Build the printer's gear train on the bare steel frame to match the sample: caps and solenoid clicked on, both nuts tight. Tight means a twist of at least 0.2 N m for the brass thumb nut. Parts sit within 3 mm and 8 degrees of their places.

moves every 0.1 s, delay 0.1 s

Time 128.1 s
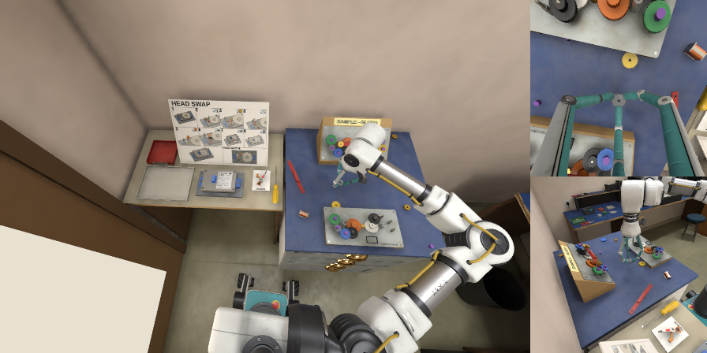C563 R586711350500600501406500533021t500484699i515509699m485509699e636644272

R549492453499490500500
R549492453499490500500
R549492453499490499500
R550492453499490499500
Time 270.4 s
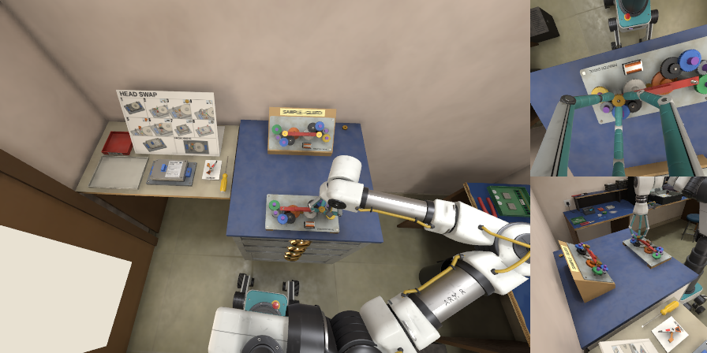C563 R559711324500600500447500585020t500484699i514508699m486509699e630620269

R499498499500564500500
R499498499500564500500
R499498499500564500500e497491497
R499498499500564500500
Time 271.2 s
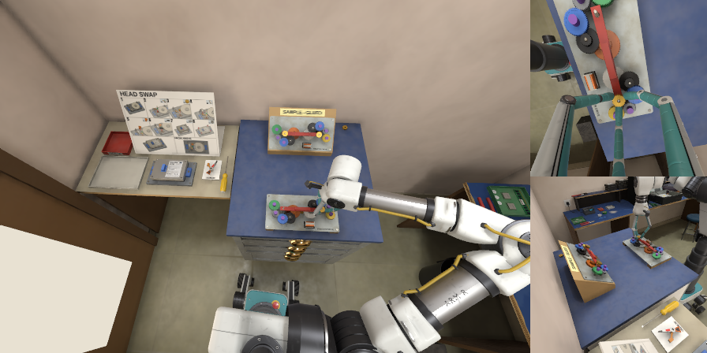C563 R559712324500600500584500554020t500483699i515508699m486509699e627613268

R499498499500542500500
hold
hold
hold
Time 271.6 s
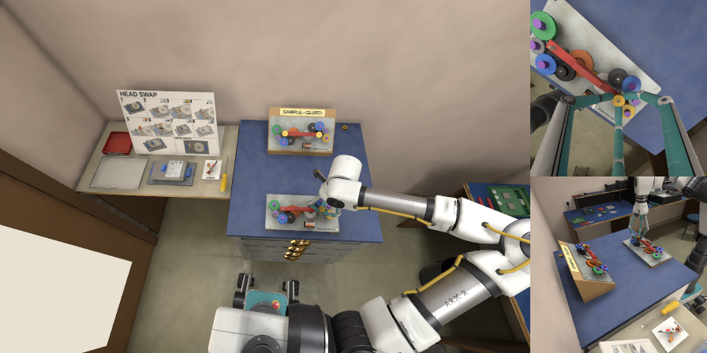C563 R559712324500600500599500511020t500483699i514508699m486508699e626612268

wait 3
R499497499
hold
R499497499500501500500
hold
hold
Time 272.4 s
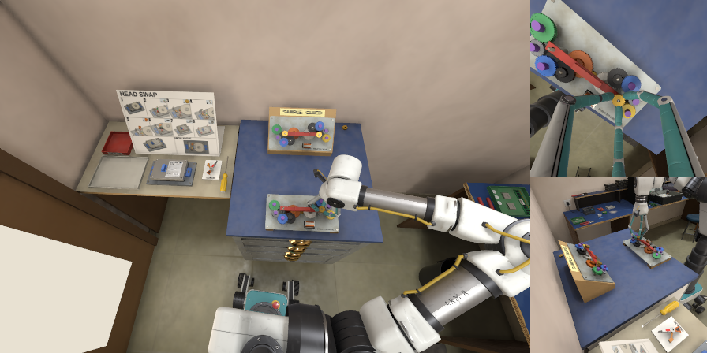C563 R559712324500600500599500510020t500483699i514508699m486508699e626612268

hold
Rt500505499i492497498m506495498
Rt500501500i500500501m501500500
Rt500499500i501501500m499500500
Rt500499500i501501500m499501500
Rt500498499i501501499m498501499
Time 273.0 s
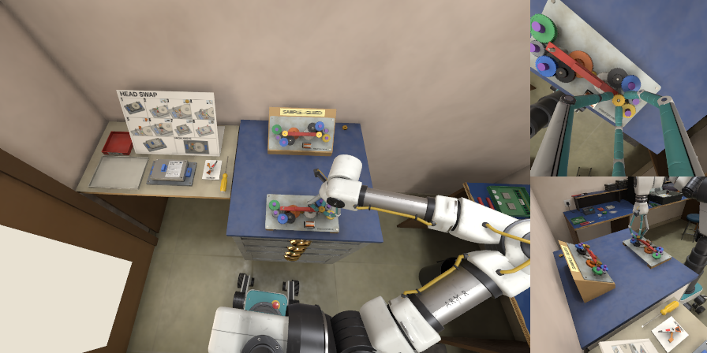C563 R559711325500600500600500510025t500481699i516509700m484510700e626612268

Rt500498499i502501499
Rt500498500m498501500
Ri502501500m498501500
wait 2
R498499499500489500500t500499500e500500499
R498499499500470500500
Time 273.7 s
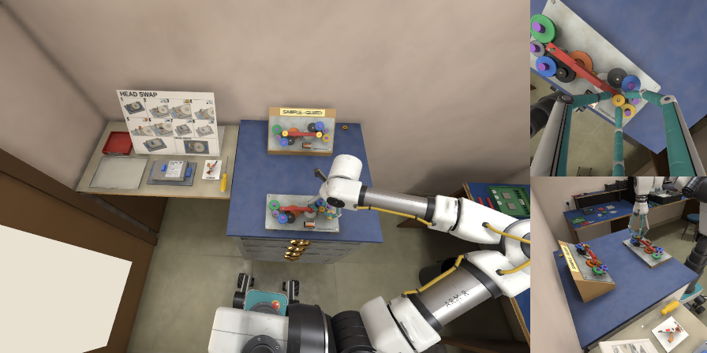C563 R559711325500600500599500510029t500479699i518511699m482511699e626611268

R498499499500453500500
R499499499500444500500e508513500
R500499499501442500500
R499499499501442500500
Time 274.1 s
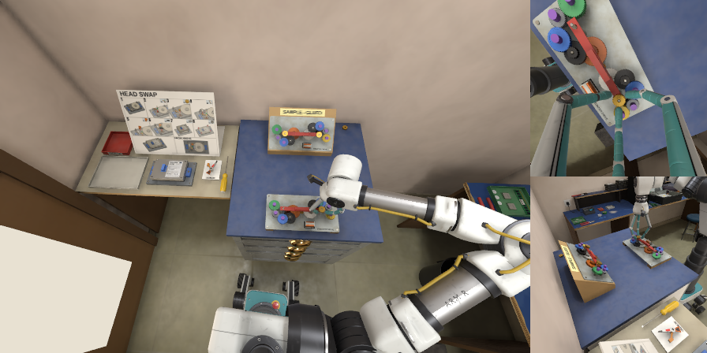C563 R559711324500600500579500561030t500478699i519511699m482511699e628614268

R499499499500442500500e505511501
R499499500500441500500
R498498500500441500500
R499498499500441500500e505510500
